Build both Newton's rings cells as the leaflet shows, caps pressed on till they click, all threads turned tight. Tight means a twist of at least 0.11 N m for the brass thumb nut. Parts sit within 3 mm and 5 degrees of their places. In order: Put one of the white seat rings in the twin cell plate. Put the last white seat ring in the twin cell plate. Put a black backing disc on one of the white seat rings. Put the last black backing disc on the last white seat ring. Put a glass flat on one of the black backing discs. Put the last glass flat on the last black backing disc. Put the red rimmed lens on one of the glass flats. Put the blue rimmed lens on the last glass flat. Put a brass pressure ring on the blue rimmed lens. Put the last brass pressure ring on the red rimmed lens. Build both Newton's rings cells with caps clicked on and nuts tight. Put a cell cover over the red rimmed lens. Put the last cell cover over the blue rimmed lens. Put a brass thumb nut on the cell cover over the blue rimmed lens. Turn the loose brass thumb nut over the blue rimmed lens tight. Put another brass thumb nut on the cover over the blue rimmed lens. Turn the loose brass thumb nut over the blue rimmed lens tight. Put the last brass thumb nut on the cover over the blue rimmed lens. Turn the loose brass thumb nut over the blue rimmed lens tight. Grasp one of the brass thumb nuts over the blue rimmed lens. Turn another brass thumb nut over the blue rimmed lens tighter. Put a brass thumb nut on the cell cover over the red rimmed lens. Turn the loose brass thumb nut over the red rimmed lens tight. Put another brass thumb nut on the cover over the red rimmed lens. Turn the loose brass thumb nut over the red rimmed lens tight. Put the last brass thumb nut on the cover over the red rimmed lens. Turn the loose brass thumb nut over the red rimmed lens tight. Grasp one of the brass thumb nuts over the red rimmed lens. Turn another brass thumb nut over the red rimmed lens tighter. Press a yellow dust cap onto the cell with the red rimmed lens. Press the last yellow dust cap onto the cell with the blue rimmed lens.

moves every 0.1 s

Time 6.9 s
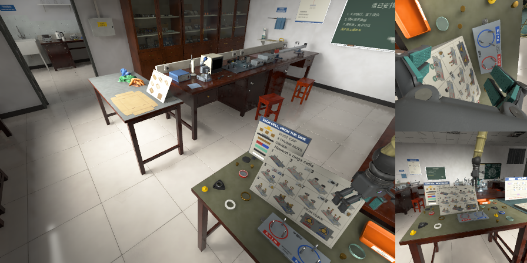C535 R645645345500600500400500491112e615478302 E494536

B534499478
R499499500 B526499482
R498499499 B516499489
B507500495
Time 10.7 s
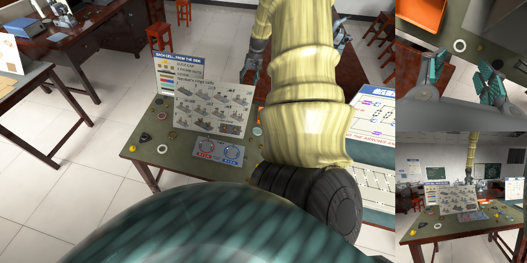C554 R575658462500600499401500515067e552509387 E462554

R509550509502511500500
R507551505501508499500
R503550502501504499500
R500546500
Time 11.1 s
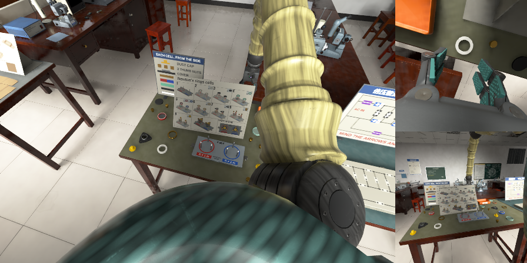C554 R578678465500600499404501527067e552528395 E462554

R499534498
R500522497
R499510498
hold
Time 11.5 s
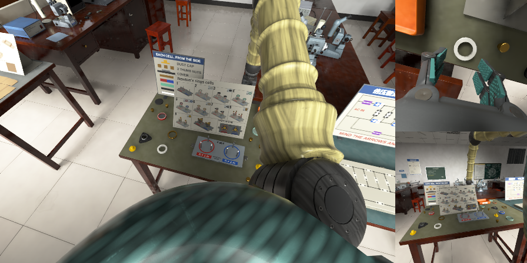C554 R578692465500600499404501528067e553537398 E462554

R499499499
hold
R500500498
R500505498
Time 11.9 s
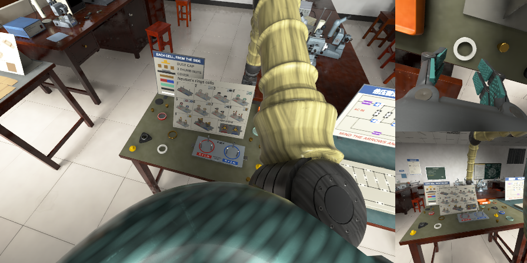C554 R578692465500600500404501527067e554537398 E462554

R499510498500500501500
R497517498
R497522498
R498519498
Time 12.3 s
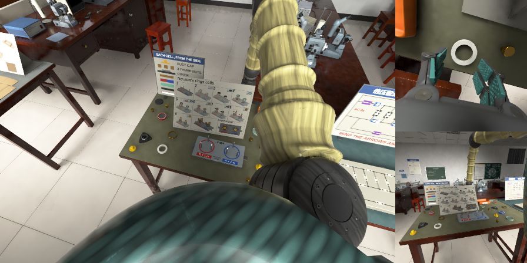C554 R577699465500600500404500527067e554543399 E462554

R499513498501501500500
R500506499
hold
hold
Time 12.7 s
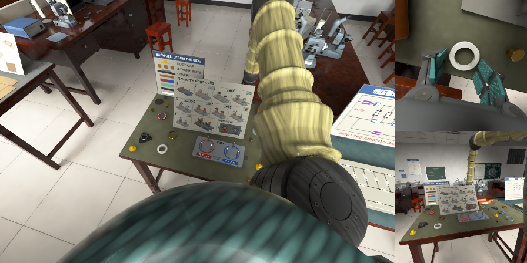C554 R577703464500600500404500528067e555546400 E462554

R499498499500500500479
hold
hold
hold
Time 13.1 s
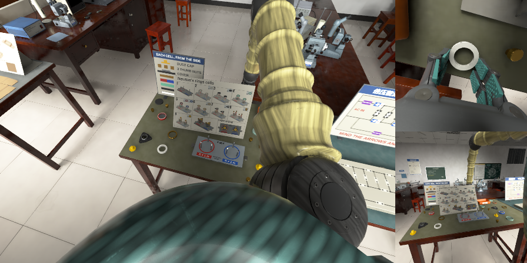C554 R577703464500600500404500528054e555546400 E462554

hold
hold
R499491500
R499481500
R500467499
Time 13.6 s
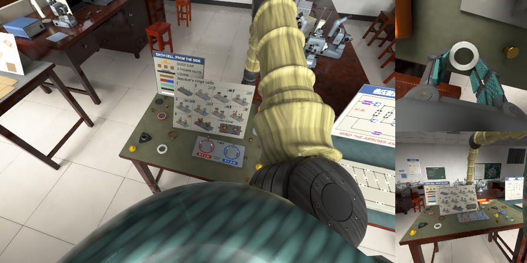C554 R577699464499600500404499528054e554543399 E462554

R500456498e494465492
R499448499
R499445499
R498446498
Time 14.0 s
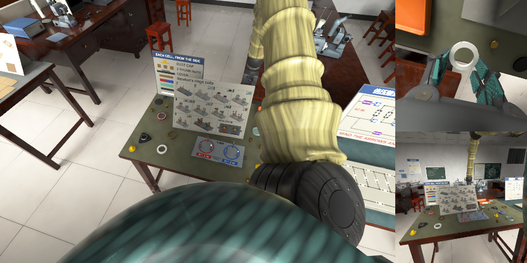C554 R576681464499600501404499528054e552525393 E462554

R498446497
R497446494
R496448490
R493450486
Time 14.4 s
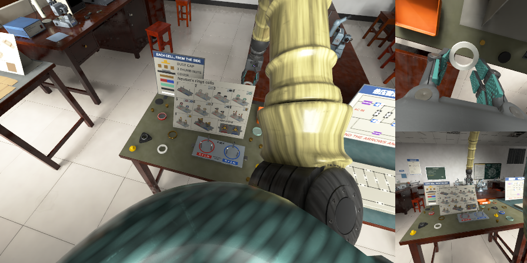C554 R576658463500600501404499528054e551507386 E462554

R492452482
R490453478
R487454475
R484457471
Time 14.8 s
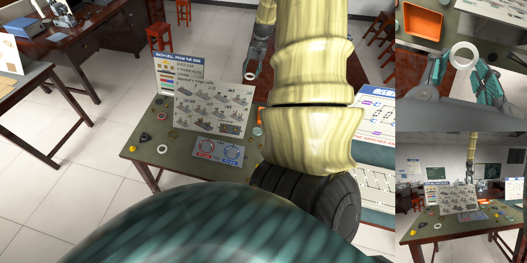C554 R571635453499600501404499528054e546489374 E462554

R482461468e481464469
R481474462e482469471
R480489457e486475475
R483508455e492485484
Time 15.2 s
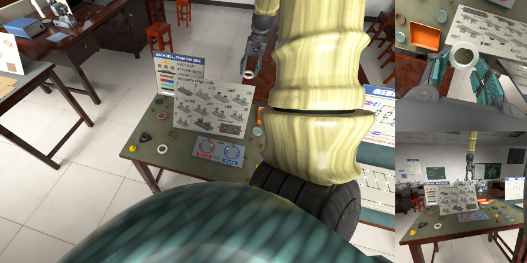C554 R564623440500600501404499528054e540474361 E462554

R487523457e497495494
R490532459
R491535462
R492536463
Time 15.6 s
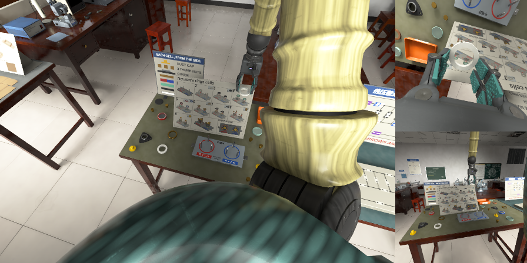C554 R558636419500600500404500528054e540474361 E462554

R492536462
R492536462
R493536463
R492537463
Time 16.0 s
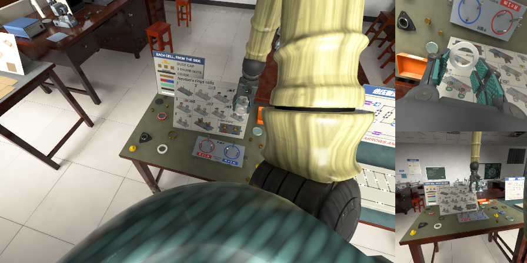C554 R555652403500600500404500528054e544480367 E462554

R493537463
R493536464
R493536464
R493536465
